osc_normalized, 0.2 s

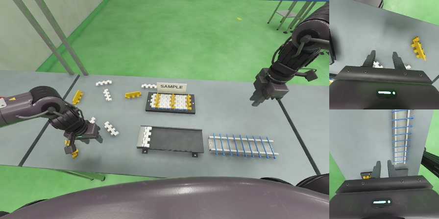R 422 -399 247, -1 0 -100, -99 17 0, 19. L 371 298 91, 0 -1 -100, 1 100 -1, 50. Base. Camera 126 -6 664, 56 -5 -83, -8 -100 0

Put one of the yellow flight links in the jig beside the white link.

[-0.001, 0.003, 0.001, 0.000, 0.000, 0.000, 0.65, -0.013, 0.325, -0.061, -0.009, 0.001, -0.464, 0.10, 0.000, 0.000, 0.000]
